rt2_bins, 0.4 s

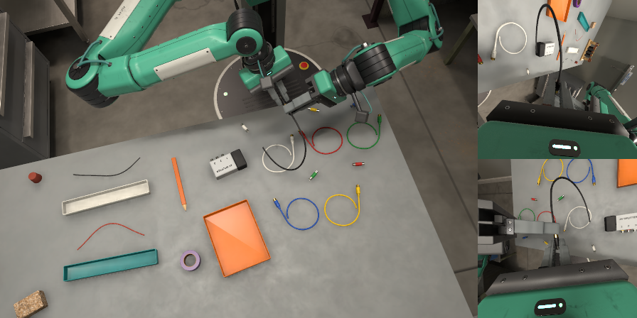R 478 -167 212, 28 27 -92, 10 -96 -26, 9. L 512 -156 206, -14 -83 -53, 6 -55 84, 10. Camera 915 -366 974, -39 6 -92, 34 94 -9

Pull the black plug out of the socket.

0 128 128 128 128 128 128 255 136 129 128 128 128 128 255
